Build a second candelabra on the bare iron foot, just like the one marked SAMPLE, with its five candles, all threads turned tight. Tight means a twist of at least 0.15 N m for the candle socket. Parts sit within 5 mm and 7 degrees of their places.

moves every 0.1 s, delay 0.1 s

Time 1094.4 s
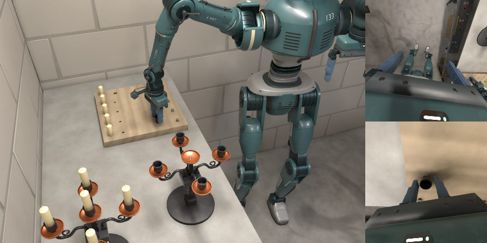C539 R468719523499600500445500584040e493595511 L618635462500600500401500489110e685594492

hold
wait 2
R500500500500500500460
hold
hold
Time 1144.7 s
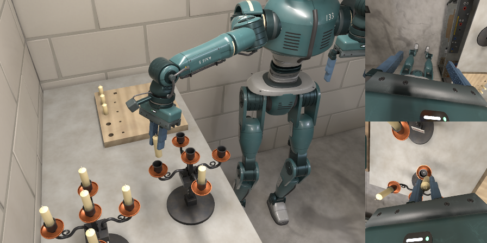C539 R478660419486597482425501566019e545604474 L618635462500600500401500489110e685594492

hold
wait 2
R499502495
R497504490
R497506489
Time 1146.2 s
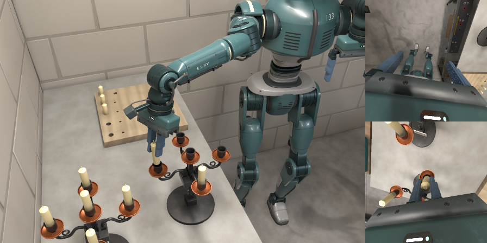C539 R477662414485597482425501566019e541607474 L618635462500600500401500489110e685594492

R501502499
R500504500
R500505500
R500505501
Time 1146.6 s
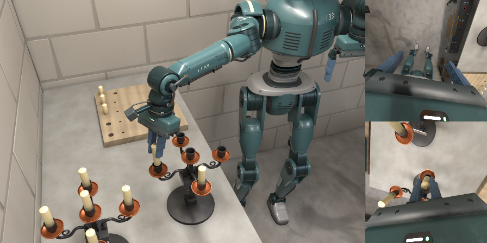C539 R477663414485597483425500567019e541608474 L618635462500600500401500489110e685594492

R500505501
R501505500
R501505500
R501505500
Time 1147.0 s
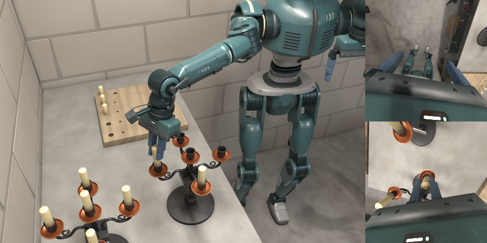C539 R477665414485597483425500566019e542609473 L618635462500600500401500489110e685594492

R500505500
R500505500
R500505501
R501504501
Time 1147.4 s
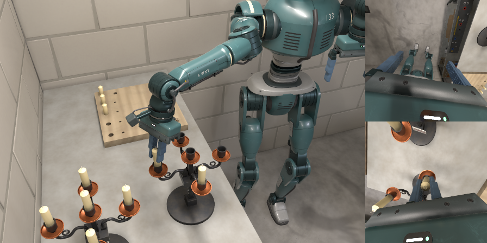C539 R477668414485597483425500566019e542610473 L618635462500600500401500489110e685594492

R501502500
hold
hold
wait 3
R500501500500500500514
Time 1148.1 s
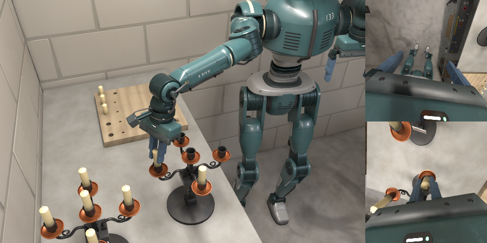C539 R477668414485597482425500566019e542610473 L618635462500600500401500489110e685594492

hold
hold
hold
R500495501
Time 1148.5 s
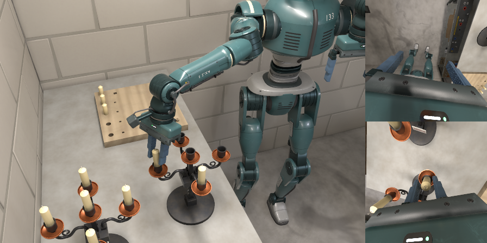C539 R477669414485597482425500566033e543610473 L618635462500600500401500489110e685594492

R502488502
R504478504
R505470506
R501470511500501500500
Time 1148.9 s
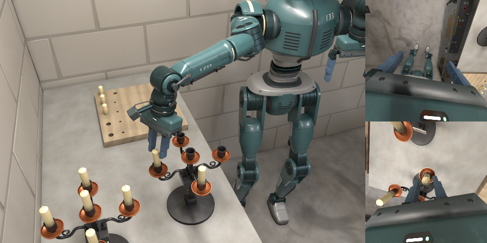C539 R478662416485597482425500566033e544607473 L618635462500600500401500489110e685594492

R493480519500504500500
R484496530500507500500
R477511541500508500500
R473520549500509500500e498493503
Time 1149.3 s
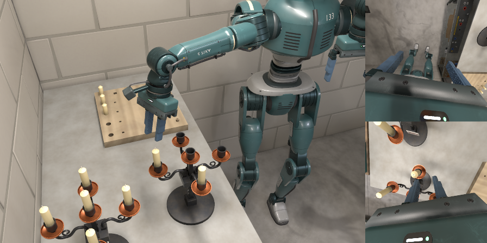C539 R474656426483597483430501572033e546601475 L618635462500600500401500489110e685594492

R473522550500509500500
R473523551501510500500
R473522551501510500500
R473522550500509501500
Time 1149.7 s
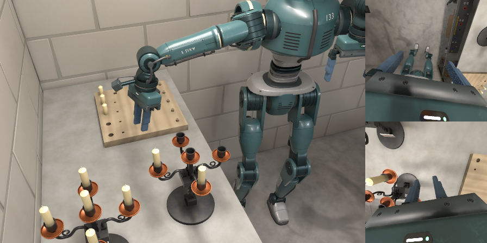C539 R462666449481597486442501581033e544599476 L618635462500600500401500489110e685594492

R473522550500509501500
R473522551500510500500
R473521550500510500500
R473521550501509501500
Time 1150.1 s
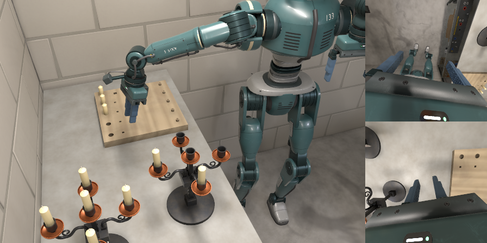C539 R450676471479597488454501589033e534600478 L618635462500600500401500489110e685594492

R473522551501509501500
R473522551500510500500
R473522551500510500500
R473522550500510501500
